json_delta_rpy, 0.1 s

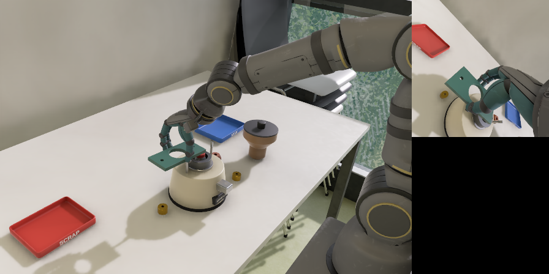R 476 65 894, 0 1 -100, 100 -10 0, 50, tips 12 8 105, 20 71 105, 5 70 105. Base. Camera 27 594 1334, 50 -71 -50, -79 -61 6

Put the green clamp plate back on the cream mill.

{"arm": {"position": {"x": -1.6, "y": -15.3, "z": -1.2}, "rotation": {"roll": -0.1, "pitch": -0.1, "yaw": 1.2}, "grip": 0.44}}
